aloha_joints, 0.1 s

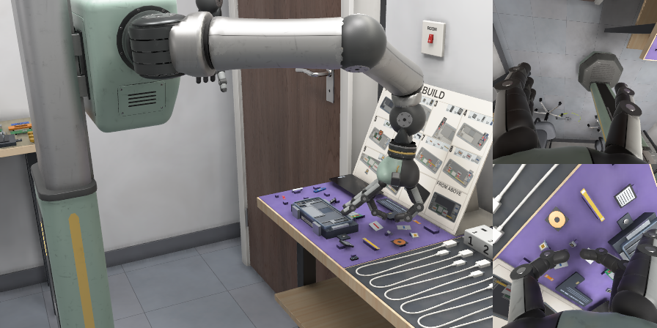R joints 92 36 -118 79 -73 12 -11, 541 -303 37, -18 -4 -98, -79 61 12, 14, tips 0 -17 129, 23 101 131, 0 15 131, -23 100 131. L joints 147 68 -135 133 -84 20 -122, 379 349 254, 0 0 -100, 0 -100 0, 126, tips 0 76 145, 23 -74 147, 0 -74 147, -23 -74 147. Torso joints 711. Base. Camera -225 -1324 632, 36 87 -34, 92 -40 -4
[2.562, 1.184, -2.356, 2.315, -1.470, 0.347, -2.131, 1.00, 0.000, 0.076, 0.145, 0.023, -0.074, 0.147, 0.000, -0.074, 0.147, -0.023, -0.074, 0.147, 1.614, 0.637, -2.062, 1.375, -1.275, 0.214, -0.190, 0.11, 0.000, -0.017, 0.129, 0.023, 0.101, 0.131, 0.000, 0.015, 0.131, -0.023, 0.100, 0.131, 0.711, 0.000, 0.000, 0.000]

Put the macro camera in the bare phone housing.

[2.560, 1.185, -2.357, 2.316, -1.468, 0.344, -2.131, 1.00, 0.000, 0.076, 0.145, 0.023, -0.074, 0.147, 0.000, -0.074, 0.147, -0.023, -0.074, 0.147, 1.607, 0.559, -2.109, 1.247, -1.308, 0.330, 0.073, 0.11, 0.000, -0.017, 0.129, 0.023, 0.103, 0.129, 0.000, 0.014, 0.131, -0.023, 0.103, 0.129, 0.712, 0.000, 0.000, 0.000]
